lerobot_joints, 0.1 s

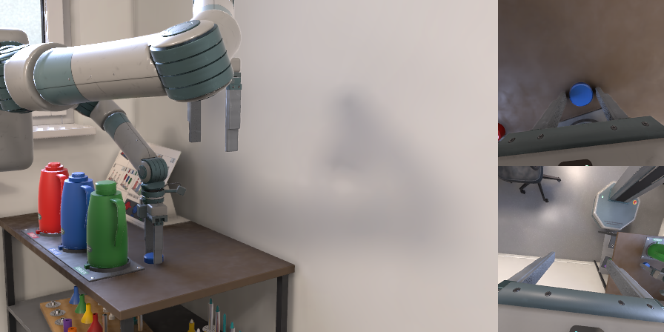R joints 108 76 -84 132 -71 105 -122, 397 -391 445, 0 0 -100, 0 100 0, 128. L joints 78 29 -121 99 71 -57 -110, 534 155 18, 0 0 -100, -16 -99 0, 73. Torso joints 810. Base. Camera -243 -1421 626, 57 80 -19, 82 -58 2
{"right_j1.pos": 107.9, "right_j2.pos": 76.0, "right_j3.pos": -83.6, "right_j4.pos": 131.6, "right_j5.pos": -70.7, "right_j6.pos": 104.7, "right_j7.pos": -121.7, "right_grip.pos": 100, "left_j1.pos": 78.4, "left_j2.pos": 28.8, "left_j3.pos": -120.6, "left_j4.pos": 99.5, "left_j5.pos": 70.9, "left_j6.pos": -56.9, "left_j7.pos": -110.1, "left_grip.pos": 57, "t1.pos": 810.4, "forward.pos": 0.0, "left.pos": 0.0, "turn_left.pos": 0.0}

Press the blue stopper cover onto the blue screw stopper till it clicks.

{"right_j1.pos": 107.9, "right_j2.pos": 76.0, "right_j3.pos": -83.6, "right_j4.pos": 131.6, "right_j5.pos": -70.7, "right_j6.pos": 104.7, "right_j7.pos": -121.7, "right_grip.pos": 100, "left_j1.pos": 78.4, "left_j2.pos": 28.8, "left_j3.pos": -120.6, "left_j4.pos": 99.4, "left_j5.pos": 71.0, "left_j6.pos": -56.9, "left_j7.pos": -110.2, "left_grip.pos": 26, "t1.pos": 810.4, "forward.pos": 0.0, "left.pos": 0.0, "turn_left.pos": 0.0}
